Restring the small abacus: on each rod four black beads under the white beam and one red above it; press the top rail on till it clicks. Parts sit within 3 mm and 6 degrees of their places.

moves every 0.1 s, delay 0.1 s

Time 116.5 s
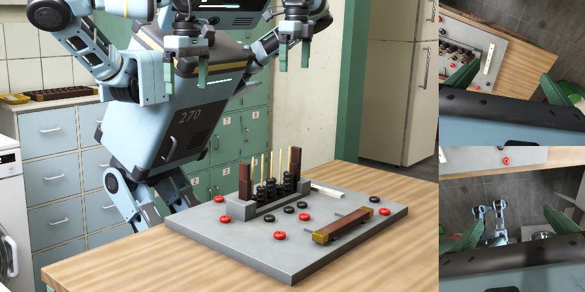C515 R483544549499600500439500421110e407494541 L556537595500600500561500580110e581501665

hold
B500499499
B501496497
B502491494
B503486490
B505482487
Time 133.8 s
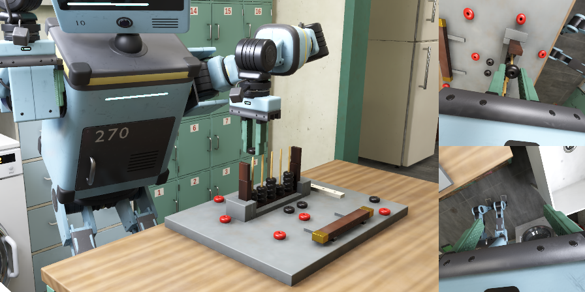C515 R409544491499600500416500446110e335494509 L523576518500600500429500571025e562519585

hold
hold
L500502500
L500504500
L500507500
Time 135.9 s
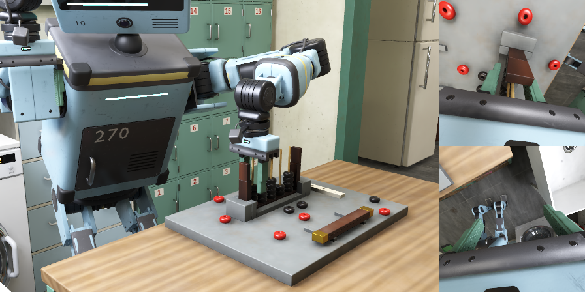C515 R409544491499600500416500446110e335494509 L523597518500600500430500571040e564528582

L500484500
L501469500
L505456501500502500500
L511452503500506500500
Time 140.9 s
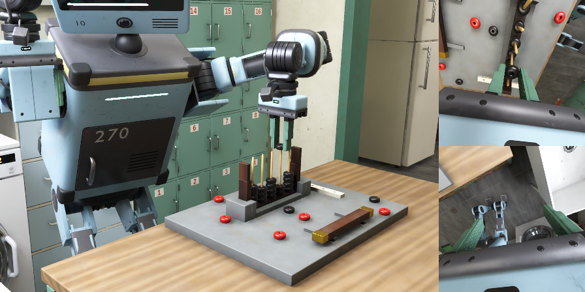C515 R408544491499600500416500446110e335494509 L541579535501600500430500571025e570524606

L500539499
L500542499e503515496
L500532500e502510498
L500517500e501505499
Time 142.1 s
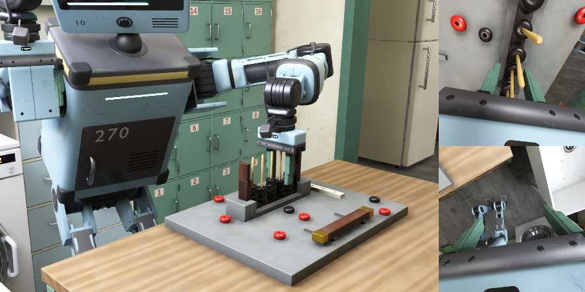C515 R409544491499600500416500446110e335494509 L541599535501600500430500571040e572532605

L500477499500499500500
L500462497499495500500
L501454495500490500500
L503455489500481501500e492477492
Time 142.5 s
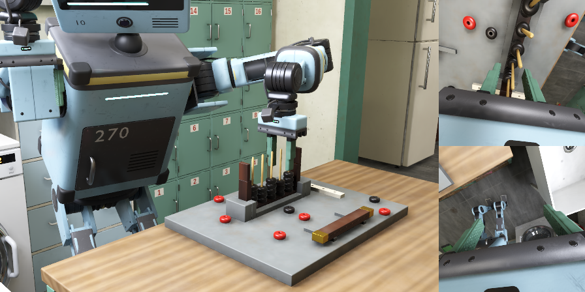C515 R409544491499600500416500446110e335494509 L541587534501600500426501567040e571529605

L504463481500470501500
L505481477500462500500
L505504475500458500500
L505526476500461501500
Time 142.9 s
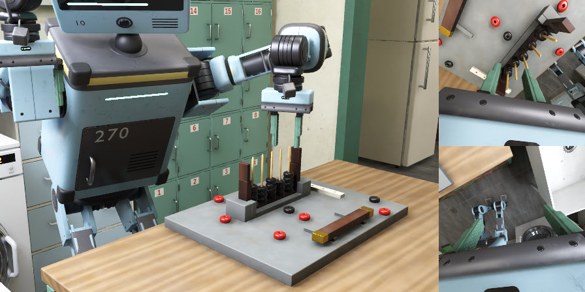C515 R408544491499600500416500446110e335494509 L543575526500600500403500526040e568521600

L505541479500467501500e498510481
L504549485500475500500e499512484
L502551490499483499500
L500546494499490500500
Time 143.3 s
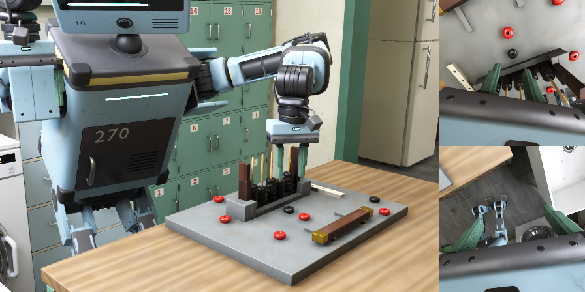C515 R409544491500600500416500446110e335494509 L545593518500600500402500481040e567525592

L500538498
L501524499500499500500
L500511500
hold
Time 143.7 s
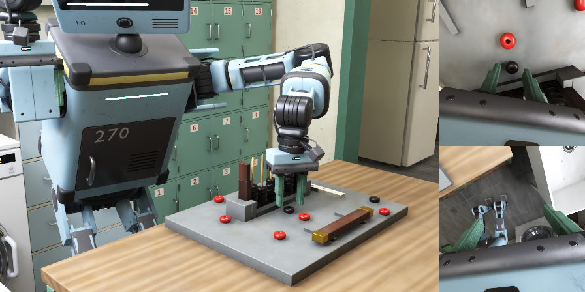C515 R409544491499600500416500446110e335494509 L545607517500600500403500474040e568532588

hold
hold
L500508501
L500515502
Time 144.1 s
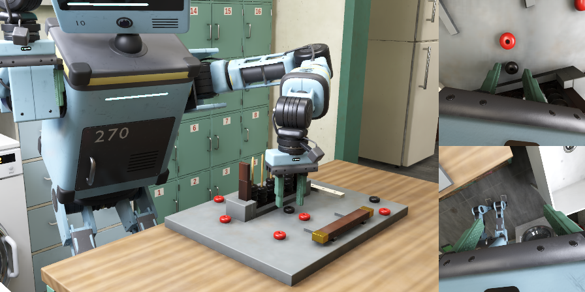C515 R409544491499600500416500446110e335494509 L545607517500600500403500475040e568532588

L500512502
hold
hold
hold
L500500500500500500481
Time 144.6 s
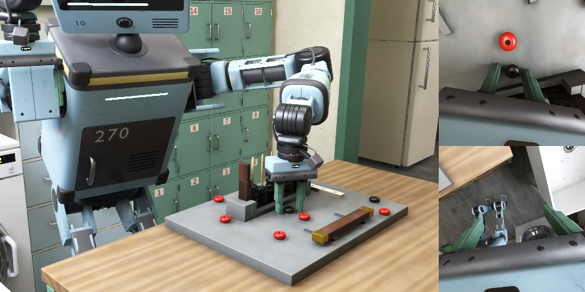C515 R408544491499600500416500446110e335494509 L545611518500600500403500475040e568534588

hold
hold
hold
L500493500
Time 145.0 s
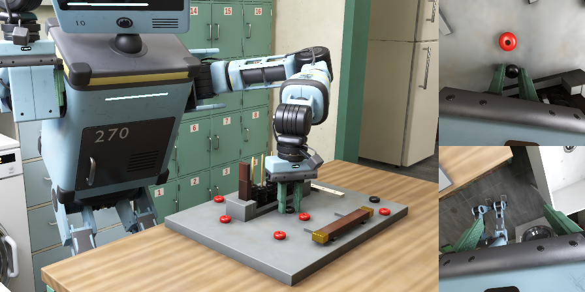C515 R409544491499600500416500446110e335494509 L545611518500600500403500475024e568534588

L499479500500501500500
L497465501500504500500
L495455502500508500500e497477507
L493452503500514500500
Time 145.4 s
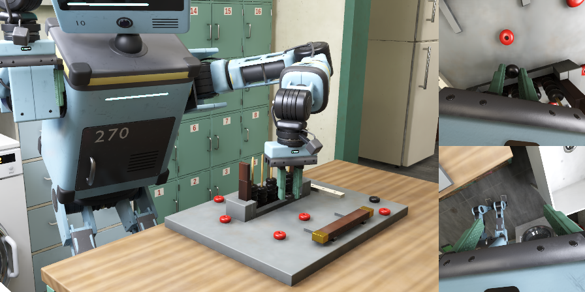C515 R409544491499600500416500446110e335494509 L544600518500600500402500479024e568531589

L489452504500521500500
L486456506500528500500
L482460507500535499500
L480469508500539499500
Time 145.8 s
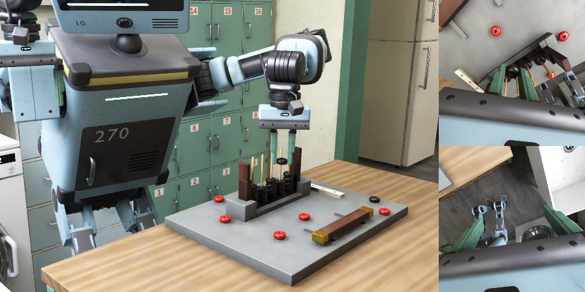C515 R409544491499600500416500446110e335494509 L539580520500600499401500514024e566522592

L479481509501540500500e497492500
L482494508501535500500
L486506505500527500500
L492511503500516500500
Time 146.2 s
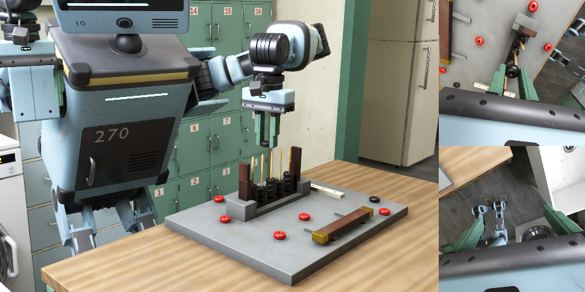C515 R408544491499600500416500446110e335494509 L530573523500600500423501564024e565519592

L497507501
hold
L500500500500500500500
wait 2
L501501499
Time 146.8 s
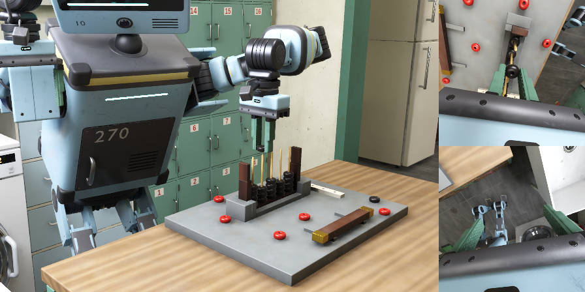C515 R409544491499600500416500446110e335494509 L529576524500600500430500571024e566521592

L501503499
L501506499
L500510500
L500518500
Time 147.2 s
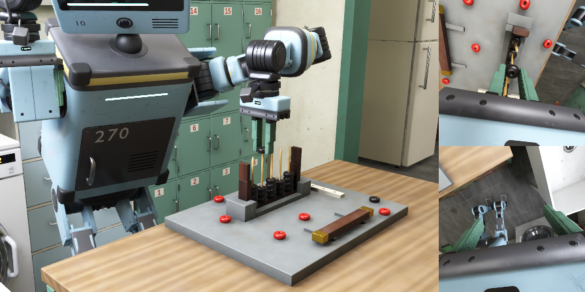C515 R409544491499600500416500446110e335494509 L529577523500600500430500571024e566521591

L500527500
L501536499e503513497
L500539499e503515496
L500529500e502511497
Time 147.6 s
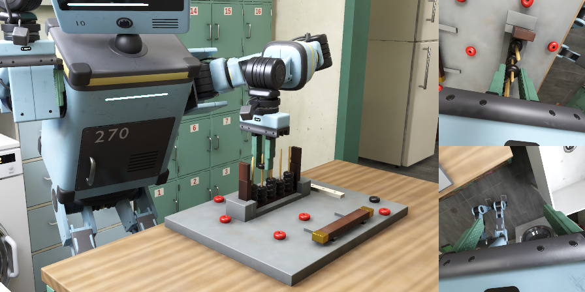C515 R409544491499600500416500446110e335494509 L529588523500600500430500571024e567526590

L500516500
L500506500
hold
hold
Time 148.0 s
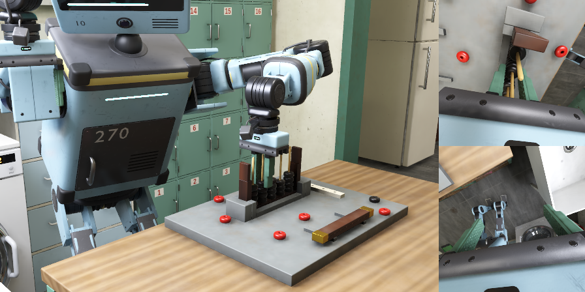C515 R409544491499600500416500446110e335494509 L529597523500600500430500571024e568529589

L500500500500500500516
hold
hold
hold
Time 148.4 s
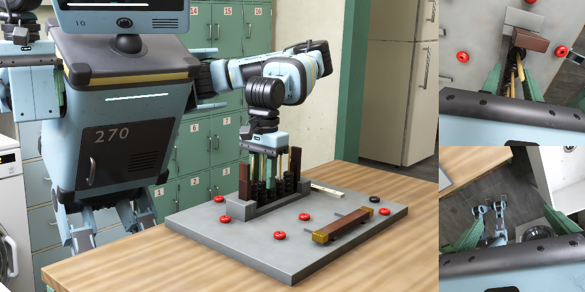C515 R409544491499600500416500446110e335494509 L529597523500600500430500571040e568529589

L500497500
L500483500
L501467500
L506455501
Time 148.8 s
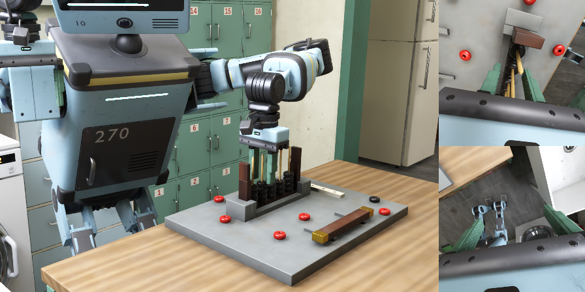C515 R409544491499600500416500446110e335494509 L529592523500600500430500571040e567528590

L513452503
L529463505e501487518
L544479507
L552495508
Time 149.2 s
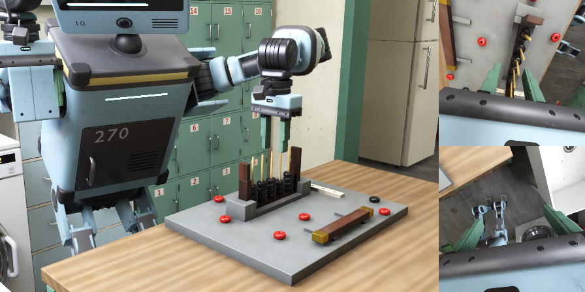C515 R408544491500600500416500446110e335494509 L538574525500600500430500571040e567522595

L554508508
L553517507
L551521507e506514514
L550524507e505513513
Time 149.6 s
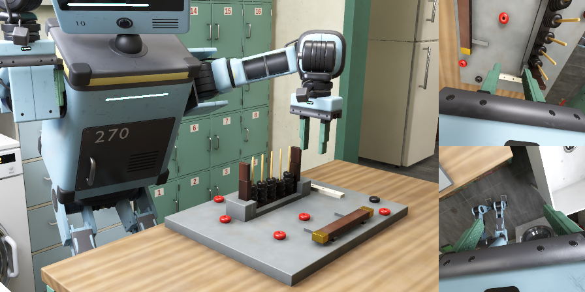C515 R409544491500600500416500446110e335494509 L562578528500600500430500571040e571527604

L548526507e504513508
L547530507e503512505
L547531507
L544532506
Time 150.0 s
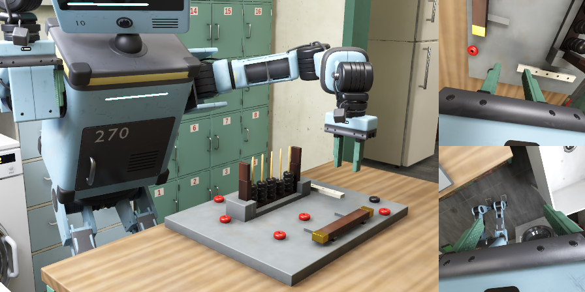C515 R409544491500600500416500446110e335494509 L583591531500600500430500571040e572532607

L541534506
L531531504
L520526502
L509516501
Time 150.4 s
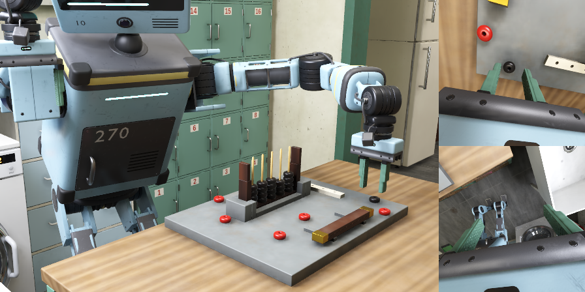C515 R409544491499600500416500446110e335494509 L598604534500600500430500571040e573539606

hold
hold
L500499500
L500500500
L500504501
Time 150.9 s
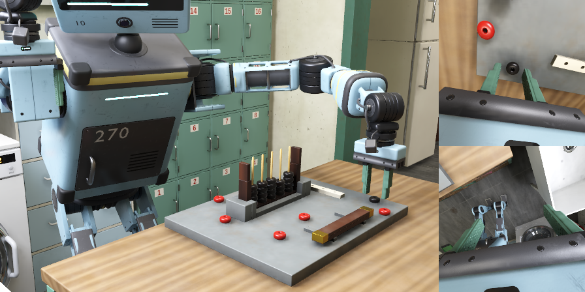C515 R408544491500600500416500446110e335494509 L600607534500600500430500571040e573541605

L500508502
L500510502
L500509500
L500505500
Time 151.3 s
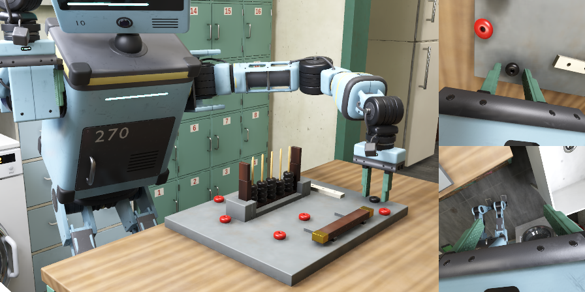C515 R409544491499600500416500446110e335494509 L600610534500600500430500571040e573542606

hold
L500500500
hold
L500500500500500500482
hold
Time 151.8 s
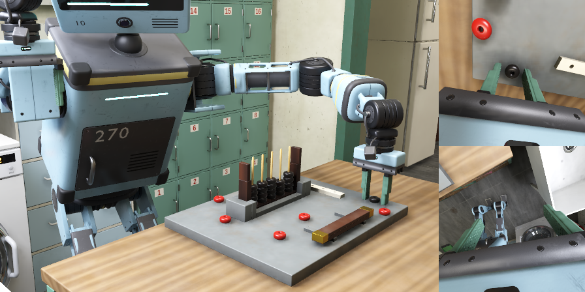C515 R409544491499600500416500446110e335494509 L600611534500600500430500571040e573543606

hold
hold
L499498500
L493486500500500500496
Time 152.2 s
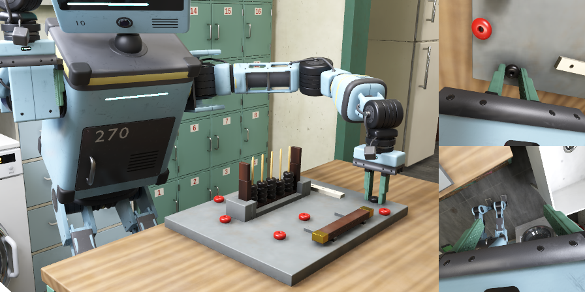C515 R409544491499600500416500446110e335494509 L600611534500600500430500571025e573543606

L485472500
L474464500
Re501500500 L465464501e499482511
L459466501
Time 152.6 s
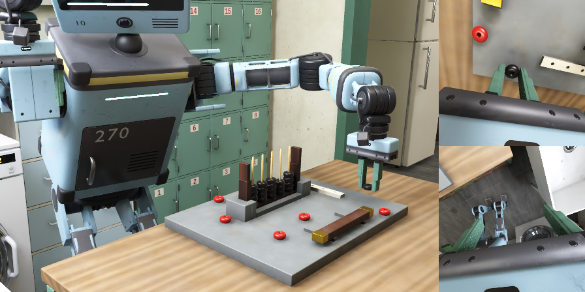C515 R409544491499600500416500446110e335494509 L593601534501600500430501571025e573539609

L456468501
L454471501
L453473500
L452475500500500501500
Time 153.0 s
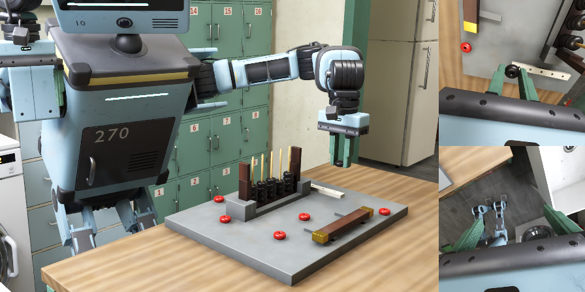C515 R409544491499600500416500446110e335494509 L574587535501600500430501571025e573532612

L451476500e496485494
L450479501e495483492
L451483501
L462493500
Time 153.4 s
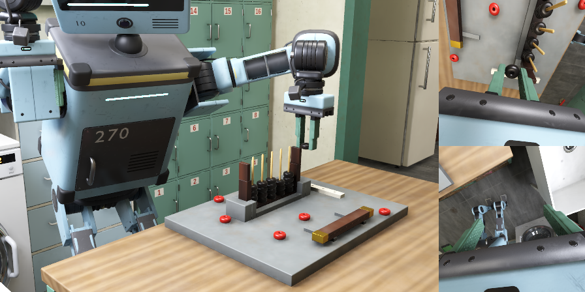C515 R409544491499600500416500446110e335494509 L553576535500600499430501571025e571526610

L476503500
L489505500
L496502500
hold
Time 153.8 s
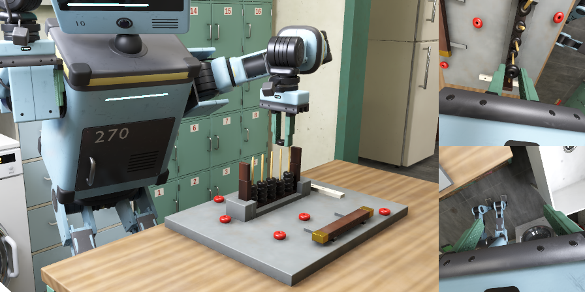C515 R409544491499600500416500446110e335494509 L541575535500600500430500571025e570524607

hold
L501502500
L501504501
L500507501
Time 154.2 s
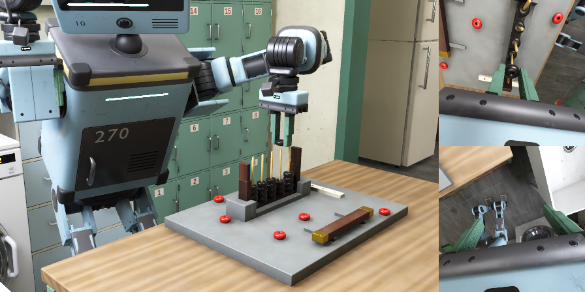C515 R408544491499600500416500446110e335494509 L541576535500600500430500571025e570524607

L500510500
L501518499
L501527500
L500536500e503512499
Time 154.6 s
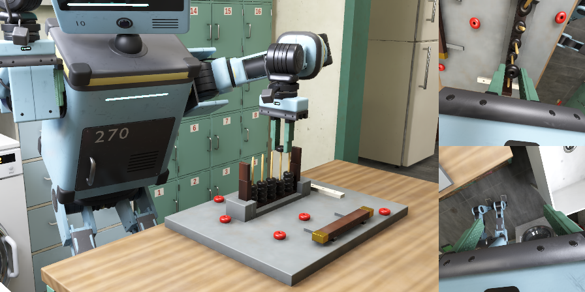C515 R408544491500600500416500446110e335494509 L541581535500600500430500571025e571526607

L500539500e502511497
L500529500e502510498
L500516500
L500506500
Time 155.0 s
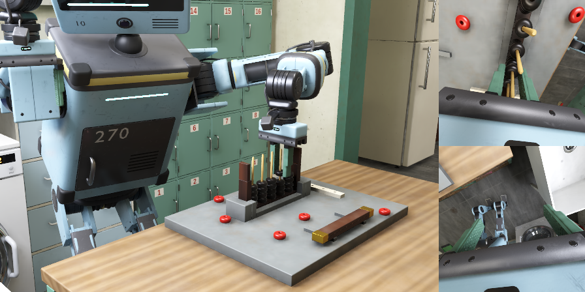C515 R409544491499600500416500446110e335494509 L541595536500600500430500571025e572531606

L500502500
hold
hold
L500500500500500500510
L500500500500500500509
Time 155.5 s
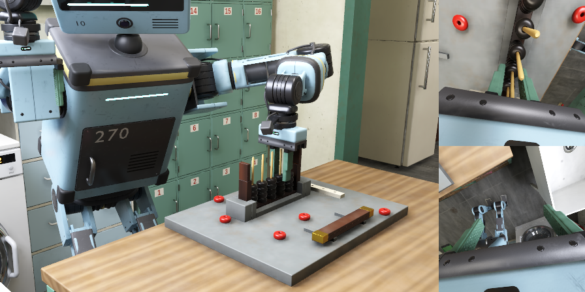C515 R409544491499600500416500446110e335494509 L541597536500600500430500571025e572532606

hold
hold
L500491500500499500500
L501475501500497500500
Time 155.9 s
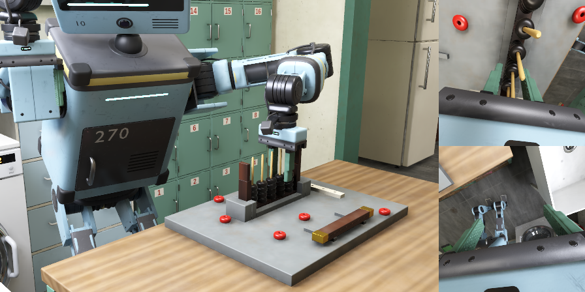C515 R409544491499600500416500446110e335494509 L541597536500600500430500571034e572532606

L505461504500491500500
L510453509500482500500
L515456514500472500500e497484518
L520466518501463501500e498488523
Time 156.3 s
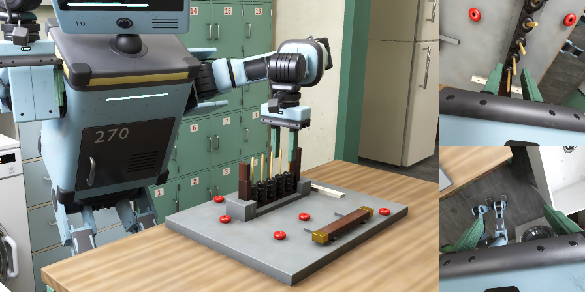C515 R408544491499600500416500446110e335494509 L544582537500600499420500560034e571528610

L523480520501457501500e499495525
L525494521501455500500e500502525
L525506521500455500500
L524518521500456500500
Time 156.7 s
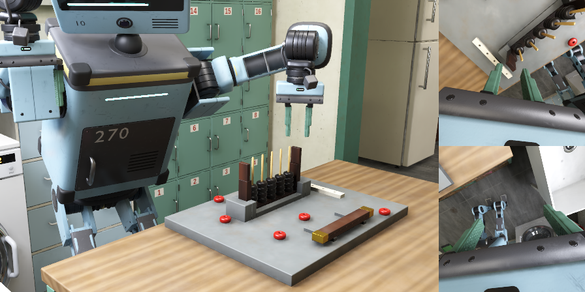C515 R409544491499600500416500446110e335494509 L553572546500600500400500503034e571525620

L522530519501459500500
L520542517501463500500
L516549513500471500500e500516516
L510552508500482500500e501515509
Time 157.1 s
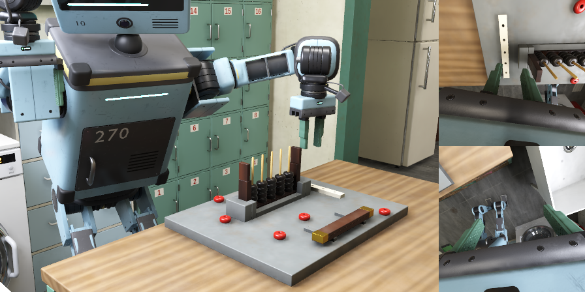C515 R409544491500600500416500446110e335494509 L563584554499600500417500444034e572533631

L505547504500490499500e502515503
L502539502e501509499
L500526501e501505498
L500510500
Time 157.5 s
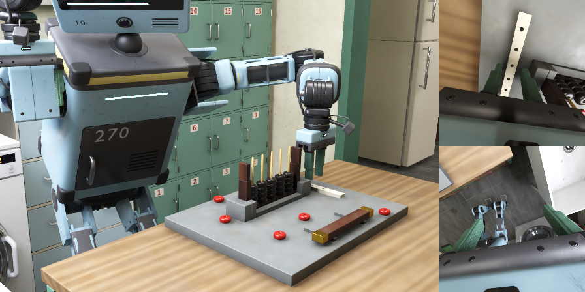C515 R409544491499600500416500446110e335494509 L566605557500600500429500429034e572538632

hold
L500501500
hold
L499502500
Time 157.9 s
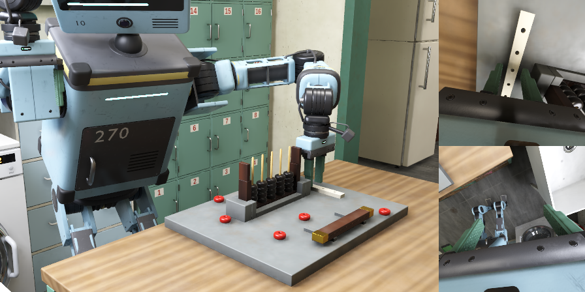C515 R409544491499600500416500446110e335494509 L566608557500600500429500430034e572539632

L498505500
L498508500
L499508500
L500506500
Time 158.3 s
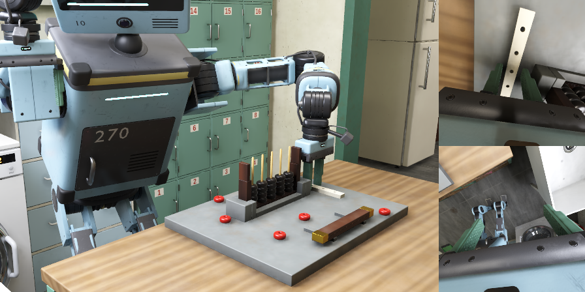C515 R409544491499600500416500446110e335494509 L565610557500600500429500430034e572540632

hold
hold
L500500500500500500478
hold
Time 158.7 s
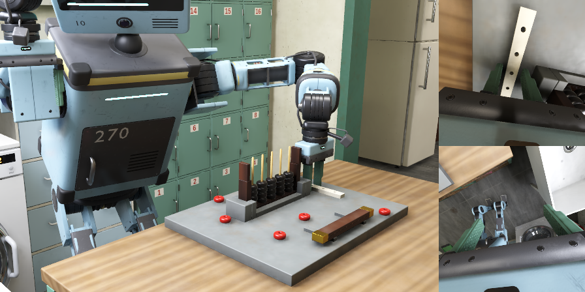C515 R409544491499600500416500446110e335494509 L565611557500600500429500430033e573540632

hold
hold
L500497500
L500485500500500500492
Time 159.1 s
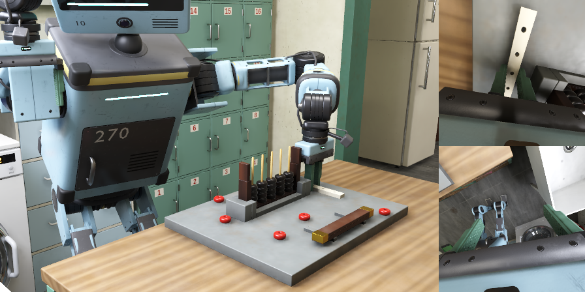C515 R409544491499600500416500446110e335494509 L565611557500600500429500430019e573540632

L500470500
L499457500
L497451498500503500500
L492450493500512500500e499483494
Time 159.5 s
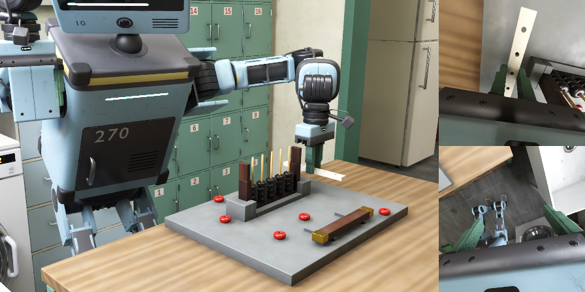C515 R409544491499600500416500446110e335494509 L565597557500600500429500430019e572538633

L486453487501521500500e499477485
L480459481501531500500
L475466477500538500500
L472472475500541501500
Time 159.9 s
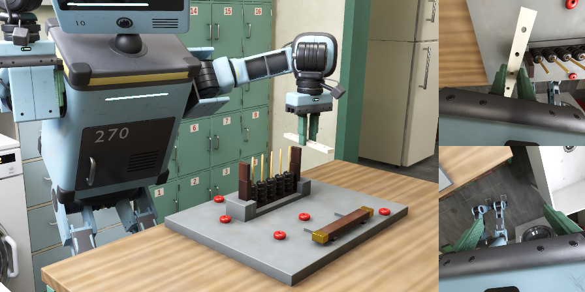C515 R408544491499600500416500446110e335494509 L558577550500600500408500461019e572529627

L472479474500542501500e497484468
L472486474499543500500e495485468
L472491474499542500500e495489469
L472499474500542500500e495494467
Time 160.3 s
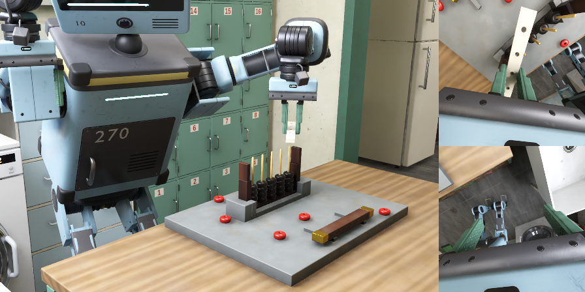C515 R409544491499600500416500446110e335494509 L546569539500600500403500524019e570522614

L473507476500540500500e496500468
L480516483500529500500e498505477
L489521490499517500500e500508487
L496515496500508501500e501506495
